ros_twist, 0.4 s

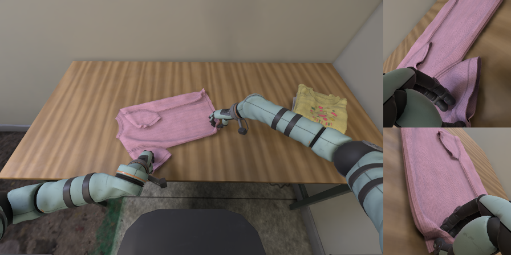R 518 -110 12, 2 5 -100, 47 88 5, 7, tips 14 34 100, 18 51 103, 3 57 103. L 338 148 13, 4 0 -100, -100 -7 -4, 24, tips 13 -22 103, 17 -58 105, 3 -60 105. Base. Head 0 52. Camera 102 0 616, 56 0 -83, 0 -100 0

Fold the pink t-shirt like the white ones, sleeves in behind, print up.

right_twist: {linear: {x: 0.003, y: 0.010, z: -0.005}, angular: {x: 0.00, y: 0.00, z: 0.00}}
right_gripper: {position: 0.005}
right_thumb: {thumb_x: -0.003, thumb_y: -0.015, thumb_z: 0.009}
right_index: {index_x: 0.000, index_y: 0.001, index_z: 0.002}
right_middle: {middle_x: 0.000, middle_y: -0.004, middle_z: 0.003}
left_twist: {linear: {x: 0.007, y: 0.001, z: -0.001}, angular: {x: 0.00, y: 0.00, z: 0.00}}
left_gripper: {position: 0.000}
left_thumb: {thumb_x: 0.001, thumb_y: -0.019, thumb_z: -0.005}
left_index: {index_x: 0.001, index_y: 0.019, index_z: -0.005}
left_middle: {middle_x: 0.000, middle_y: 0.014, middle_z: -0.004}
cmd_vel: {linear: {x: 0.000, y: 0.000}, angular: {z: 0.000}}
head: {pan: 0.00, tilt: 0.00}
